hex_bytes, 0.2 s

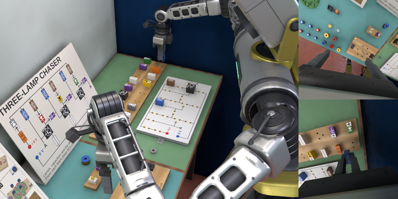R 60 858 1349, 0 100 0, 36 0 93, 15. L -87 697 565, 0 100 0, 12 0 99, 110. Base. Camera 1704, 0 64 77, 100 -1 0

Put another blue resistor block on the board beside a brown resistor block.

6F86357FD800800800FFF800800800800800800000800800800
